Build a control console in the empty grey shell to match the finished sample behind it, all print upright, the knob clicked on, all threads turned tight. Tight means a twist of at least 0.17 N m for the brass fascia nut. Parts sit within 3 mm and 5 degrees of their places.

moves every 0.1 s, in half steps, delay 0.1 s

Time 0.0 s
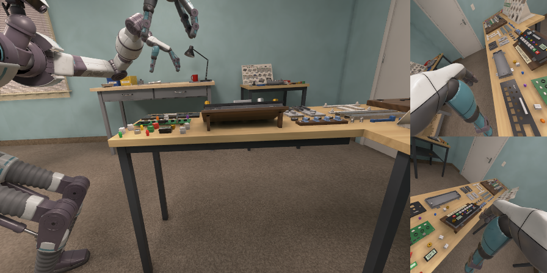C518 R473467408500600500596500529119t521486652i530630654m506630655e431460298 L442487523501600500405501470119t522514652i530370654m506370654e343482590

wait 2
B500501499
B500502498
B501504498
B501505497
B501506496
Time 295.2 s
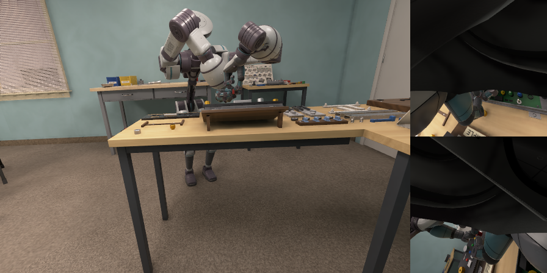C518 R531522481548492412413509452012t524535633i526581635m508554591e475440512 L531518484497600504560506420000t524457634i528432636m509446582e597473553

R499500503m500500501
R495500508e509492506
R491502513e517486513
R490502518e521486515
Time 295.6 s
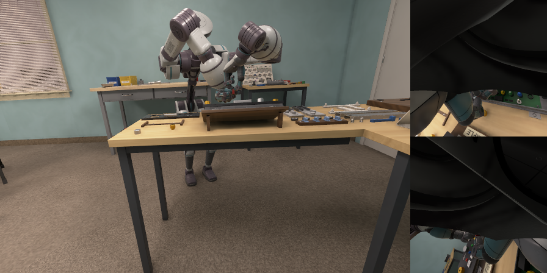C518 R530523482548492413413509452011t524536633i526581635m508554593e475439512 L531518484497600505560506420000t524457634i528432636m509446582e597473553

R485502528e526484519
R477504543e540476529
R471506551e549474537
R470504554e552474541
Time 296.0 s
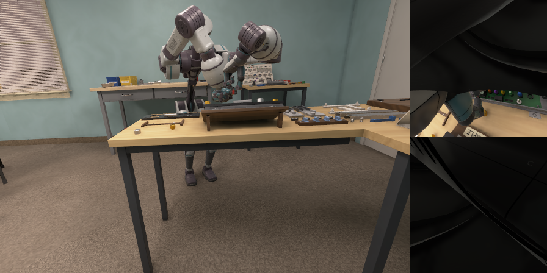C518 R526523489548492413413509451011t524536633i526581635m508554593e482435517 L531518484497600505560506420000t524457634i528432636m509446582e597473553

R470504554e547482537
R472504553e548486538
R477504545e543490534
R484502534e529494524
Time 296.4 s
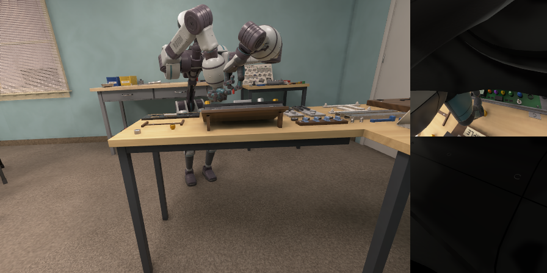C518 R520524501548492413413509451011t524536633i526581635m508554593e492431525 L531518484497600505560506420000t524457634i528432636m509446582e597473553

R489502521e514498510
Re504500502
hold
hold
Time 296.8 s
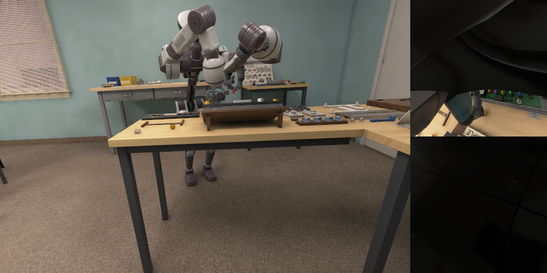C518 R518524505548492413413509452011t524536633i526581635m508554593e497430528 L531518484497600505560506420000t524457634i528432636m509446582e597473553

hold
hold
L511502495
R500500500 L522506491499496498500
L537512484500490500500
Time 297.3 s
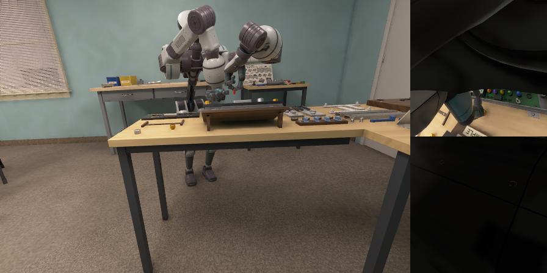C518 R518524505548492412413509452011t524536633i526581635m508554593e497430528 L533518483497600504560505420000t524457634i528432636m509446582e598473553

L547518480500486500500
L548528479500484500500
L542536481499484498500e514512510
L531546485499482498500e516514514
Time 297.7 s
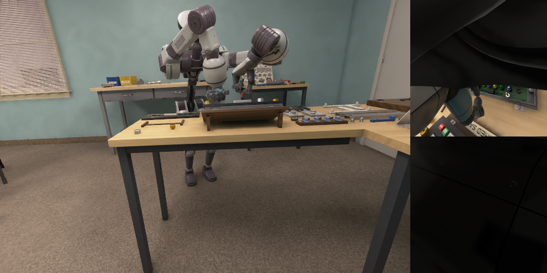C518 R518524505548492412413509452011t524536633i526581635m508554593e497430528 L541522480496600504567506426000t524457634i528432636m509446582e600476555

L519552493498480501500e517522513
L510558496498480501500e518530517
L504560500500482500500t501496498m500499500e515530516
L501558502500484500500i501505497e513528513
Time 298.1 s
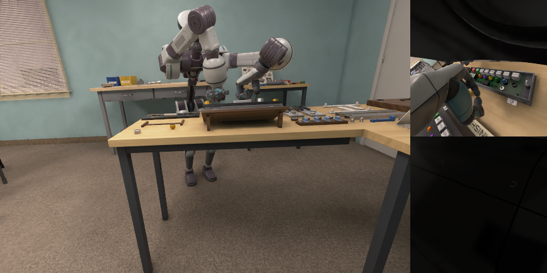C518 R518524505548492412413509452011t524536633i526581635m508554593e497430528 L546535477496600503578505438000t524457634i528432636m509446582e603480558

L500556500497486499500m500499499
L500542500497492499500t501495498m500500498
L500526500500496500500
L500510500m500500499
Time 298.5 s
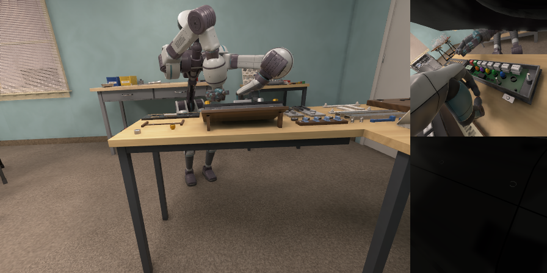C518 R518524505548492412413509452011t524536633i526581635m508554593e497430528 L546546477496600503583505445000t525457634i528432636m509445580e605486560

hold
hold
hold
L500502500
hold
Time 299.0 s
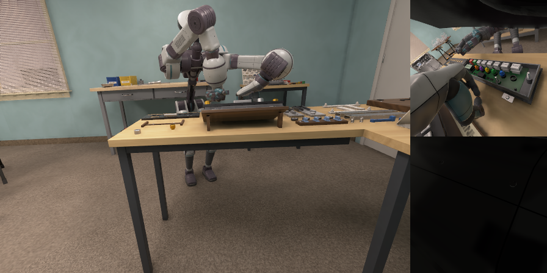C518 R518524505548492412413509452011t524536633i526581635m508554593e497430528 L546546477496600503583505445000t525457634i528432636m509445580e605487560

L500504500
L500504500
L500506500
L500506500
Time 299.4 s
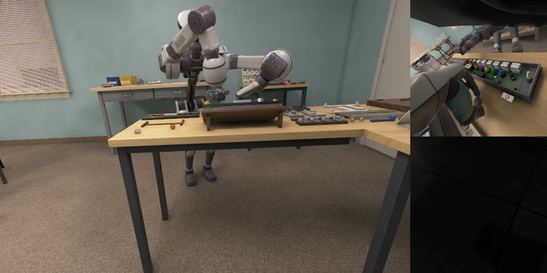C518 R518524505548492412413509452011t524536633i526581635m508554593e497430528 L546547477496600503583505445000t525457634i528432636m509445580e605487560

L500500500m500500499
Lt501494498i501506497
hold
hold
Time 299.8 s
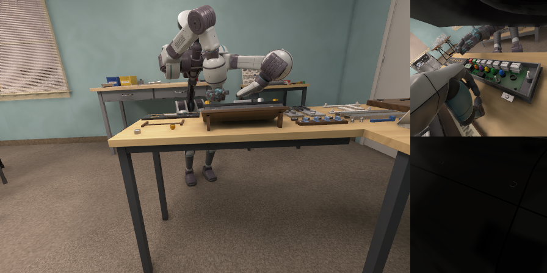C518 R518524505548492412413509452011t524536633i526581635m508554593e497430528 L546547477496600503583505445000t525457634i528432636m509445579e605488560

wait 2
Lt501495498i501505497
Lt500498499i500502499
Lt500501500i500499500
hold
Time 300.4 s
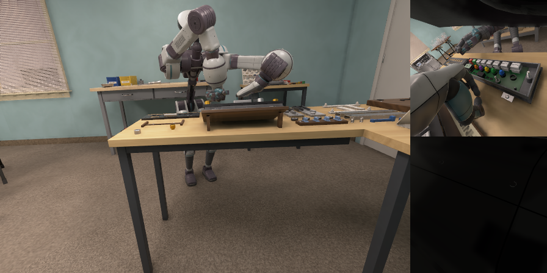C518 R518524505548492412413509452011t524536633i526581635m508554593e497430528 L546547477496600503583505445000t525457634i528432636m509445579e605488560

Li500499500
Lt500502500i500498500
Lt500503500i499495500m500501504
Lt500506500i499492500m500501508
Lt500508499i499490499m500502509
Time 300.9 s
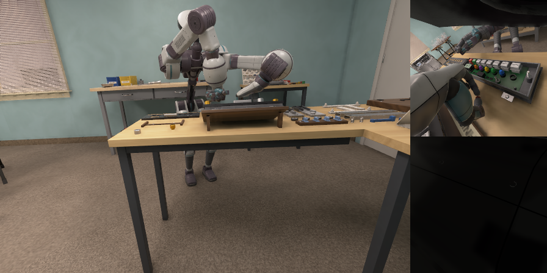C518 R518524505548492412413509452011t524536633i526581635m508554593e497430528 L546547477496600503583505445002t525459634i528429636m509445579e605488560

Lt500505499i499493499m500500508
Lt500502500m500500506
Lm500499504
Lt500499500
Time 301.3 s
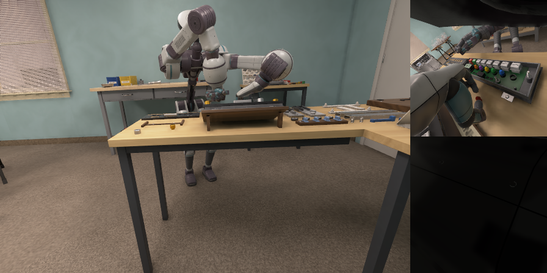C518 R518524505548492412413509452011t524536633i526581635m508554593e497430528 L546547477496600503583505445012t525465633i526419635m509446590e605488560

hold
Lm500500501
L500494500
L500486500
L500470500
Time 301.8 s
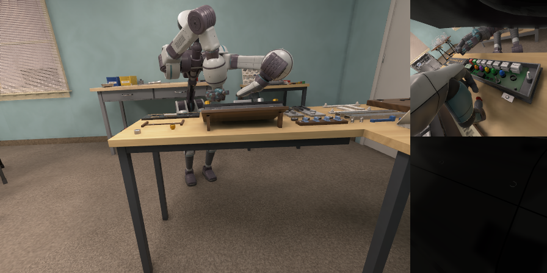C518 R518524505548492412413509452011t524536633i526581635m508554593e497430528 L546547477496600503583505445012t524464633i526419635m509446593e605488560

L500452500
L500422500e504462500
L500396500e504446500
L500378500500498500500e502440496
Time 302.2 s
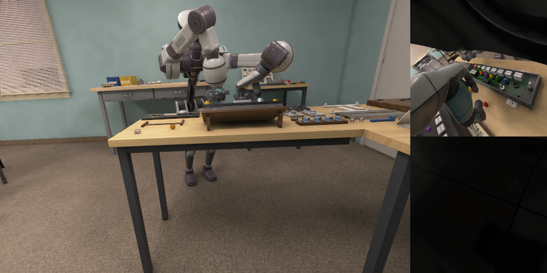C518 R518525505548492412413509452011t524536633i526581635m508554593e497430528 L546533477496600503583505445012t524464633i526419635m509446593e606483560

L502374499500496500500e502442503
L515378512500494500500e514444515
L530386529500492500500e529446527
L553416554502490499500e553464554
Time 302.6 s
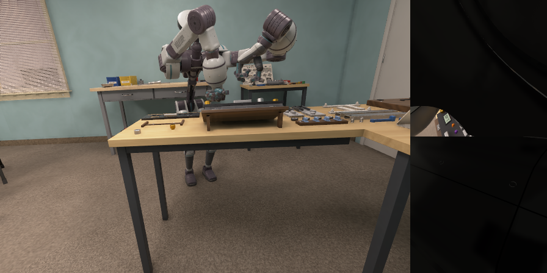C518 R518525505548492412413509452011t524536633i526581635m508554593e497430528 L548506479496600502585504448012t524464633i526419635m509446593e608470561

L574446576502488499500e572480577
R508498495504502500500 L588472587503488501500e580496594
R519496488513506499500e469486484 L591486592501488502500e578502605
R528490480524510497500e434488459 L589492593500486500500e574504607
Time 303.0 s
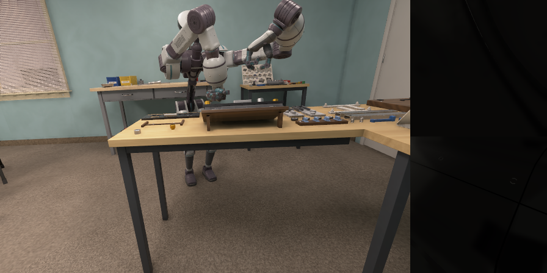C518 R519524504547494412412511453011t524536633i526581635m508554593e496430528 L564495496497600501590503456012t524464633i526419635m509446593e622464577

R533486474533514496500e405498439 L588492591502486499500e565504608
R533486474536514497500e394516432 L588494591502486499500e555506607
R532486473538514497500e407516445 L590492590502486499500e551504612
R531488474539514499500e429504466 L592494593503486501500e543504610
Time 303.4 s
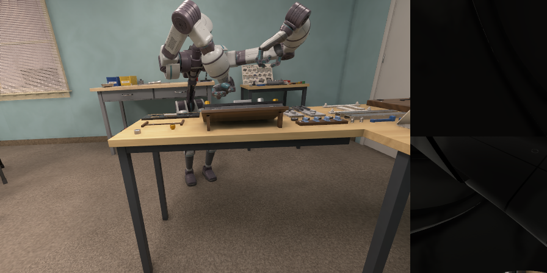C518 R526523499537515408408523467011t524536633i526581635m508554593e478430517 L583493516498600500594502465012t524464633i526419635m509446593e637465601

R530486476538514500500 L592492593503486501500e535502612
R529486479538512500500 L592494593502486499500
R528486477539512502500 L591492592502486499500
R525490475540512503500 L588492591502486499500
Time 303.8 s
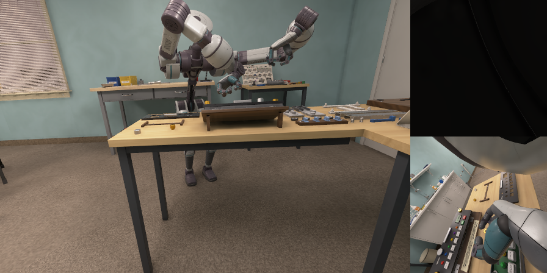C518 R532521494526541413406530486011t524536633i526581635m508554593e465429512 L603491536498600500597502476012t524464633i526419635m509446593e645466626

R525490475538512504500 L588492591502486499500e511502604
R526488477538512504500 L591492592502488499500e504504601
R526488477539510506500e493502497 L591492592502488499500e503506595
R526490474539508506500e500500500 L590492590501488497500e496504588
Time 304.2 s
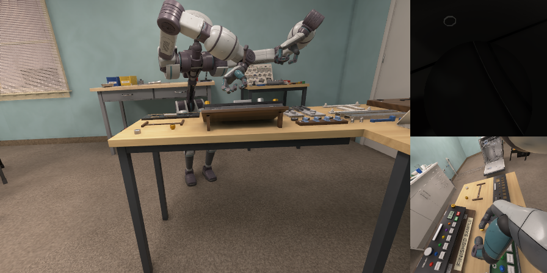C518 R537520489517566427404529504011t524536633i526581635m508554593e460431509 L623489556498600499599501486012t524464633i526419635m509446593e648467650

R526492474539508506500e505512497 L587492589501490497500
R528494473540508508500e511522495 L578492579502492499500
R527500471540506508500 L565494566
R526508474539504509500 L548498546503498498500
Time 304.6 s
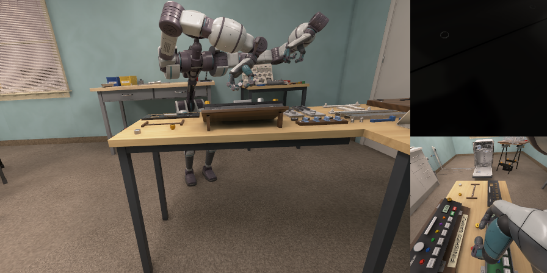C518 R541519485509584446404521517011t524536633i526581635m508554593e462433509 L639488573499600499600501493012t524464633i526419635m509446593e646469668

R523514473539504509500 L533498529503498498500
R518526477540504511500e542530507 L516498514502498499500
R516534480540502511500e550528511 L505500504
R512540485539500509500e544544506
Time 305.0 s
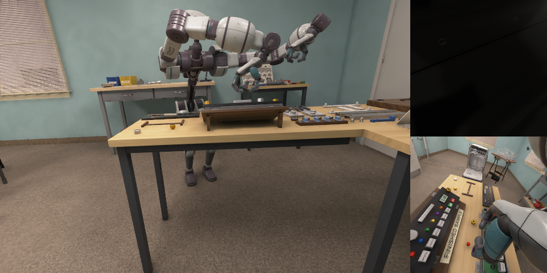C518 R546524480500598478404506526011t524536633i526581635m508554593e469441509 L646487580499600499600501494012t524464633i526419635m509446593e646469673

R507548489536498508500e537568498
R500558493525498506500e522572493
R500562496509500504500e510564494
R500550500e504544495
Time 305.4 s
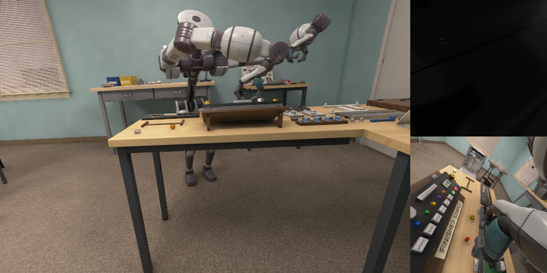C518 R547535479495600502403495525011t524536633i526581635m508554593e477454509 L646487580500600500600500494012t524464633i526419635m509446593e646469673

R501530502e501522497
R501512502e497506499
Re497504499
hold
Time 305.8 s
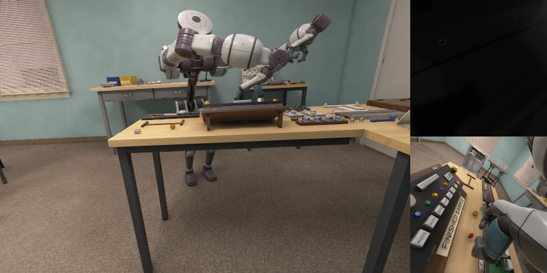C518 R548541479495600501403494525011t524536633i526581635m508554593e478461508 L646487580500600500600500494012t524464633i526419635m509446593e646469673

hold
R500500500
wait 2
R496504498
R493512493
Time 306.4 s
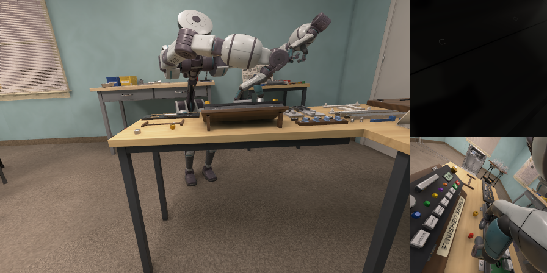C518 R547541479495600501403495525011t524536633i526581635m508554593e477461508 L646487580500600500600500494012t524464633i526419635m509446593e646469673

R489524490502500499500e496502498
R488534489e499504498
R493532493
R498522497
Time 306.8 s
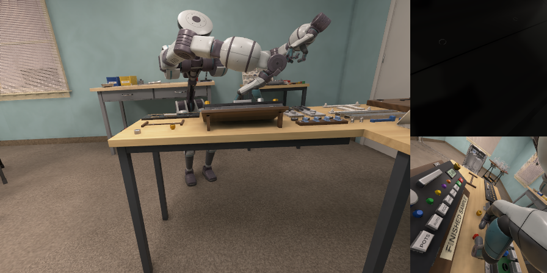C518 R545546477495600502403495525011t524536633i526581635m508554593e477462508 L646487580500600500600500494012t524464633i526419635m509446593e646469673

R500510500
hold
R500500500
hold
Ri500499500
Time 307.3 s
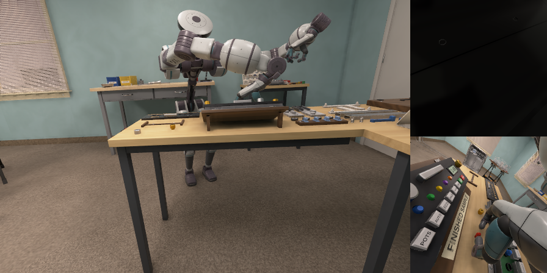C518 R545548477495600502403495525011t524536633i526581635m508554593e477464508 L646487580500600500600500494012t524464633i526419635m509446593e646469673

Rt500504500i500496500
Ri500495500
Ri501495500
Rt500502500i501495500
Rt500502500i501495500
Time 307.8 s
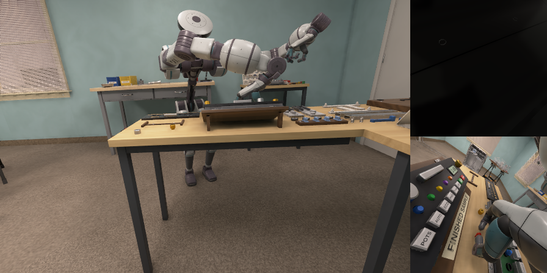C518 R545548477495600502403495525006t524539633i526577635m508554593e477464508 L646487580500600500600500494012t524464633i526419635m509446593e646469673

Rt500502500i500495500
Rt500503500i500495500
Rt500504500i500495500
Rt500504500i501495500
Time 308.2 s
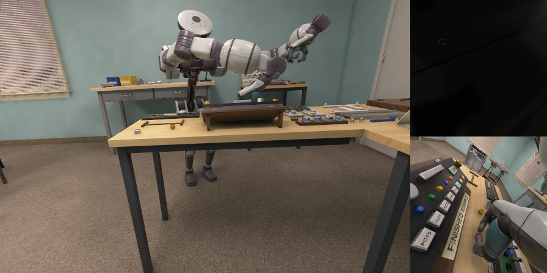C518 R545548477495600502403495525000t524542633i527571635m508554593e477464508 L646487580500600500600500494012t524464633i526419635m509446593e646469673

Rt500504500i501496500
Rt500501499i500498499
Rt501503498i501496497m500500497
Rt501506496i501494495m500499496
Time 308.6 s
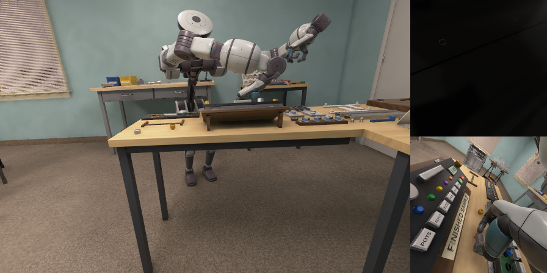C518 R545548477495600502403495525000t524544634i528568637m508554593e477463508 L646487580500600500600500494012t524464633i526419635m509446593e646469673

Ri501494496
Rt501508497i501493497m500500496
Rm500500496
Rm500500496
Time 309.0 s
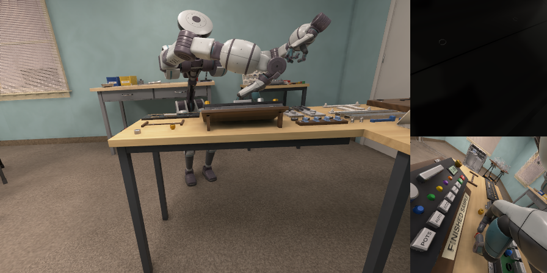C518 R545548477495600502403495525000t524543633i527568635m508554589e477464508 L646487580500600500600500494012t524464633i526419635m509446593e646469673

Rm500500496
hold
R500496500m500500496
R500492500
